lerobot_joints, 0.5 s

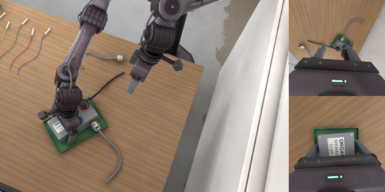R joints 63 7 -16 37 -30 -81 -110, 757 -248 26, 28 -21 -94, -59 -81 0, 110. L joints 132 8 -118 72 -61 39 62, 603 -9 265, 24 -23 -94, 95 -12 27, 70. Torso joints 639. Camera 1028 103 1053, -44 -8 -90, -28 96 5
{"right_j1.pos": 63.4, "right_j2.pos": 7.1, "right_j3.pos": -15.8, "right_j4.pos": 36.6, "right_j5.pos": -30.2, "right_j6.pos": -81.5, "right_j7.pos": -109.7, "right_grip.pos": 100, "left_j1.pos": 131.8, "left_j2.pos": 8.2, "left_j3.pos": -118.3, "left_j4.pos": 71.5, "left_j5.pos": -61.3, "left_j6.pos": 38.5, "left_j7.pos": 62.3, "left_grip.pos": 64, "t1.pos": 638.9}

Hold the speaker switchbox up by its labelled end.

{"right_j1.pos": 66.9, "right_j2.pos": 6.3, "right_j3.pos": -11.0, "right_j4.pos": 39.7, "right_j5.pos": -34.1, "right_j6.pos": -89.2, "right_j7.pos": -109.1, "right_grip.pos": 100, "left_j1.pos": 131.8, "left_j2.pos": 8.2, "left_j3.pos": -118.3, "left_j4.pos": 71.6, "left_j5.pos": -61.3, "left_j6.pos": 38.5, "left_j7.pos": 62.3, "left_grip.pos": 64, "t1.pos": 638.9}
